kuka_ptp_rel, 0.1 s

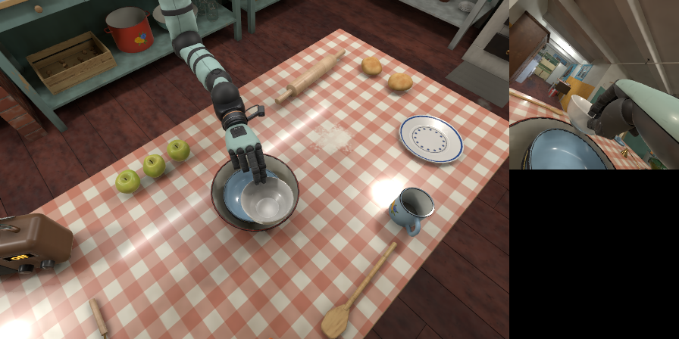R joints 12 5 99 12 -21 -1, 596 -169 143, 67 -26 -69, 63 -29 72, 0, tips 14 42 123, 21 56 126, 5 57 125, -12 43 56, -28 39 51. Torso joints 586. Base. Camera 841 -397 717, -40 35 -85, 66 75 0

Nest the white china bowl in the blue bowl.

PTP_REL {A1 1.84, A2 -2.45, A3 2.99, A4 -3.24, A5 -0.55, A6 0.28}
GRIP(0.5)
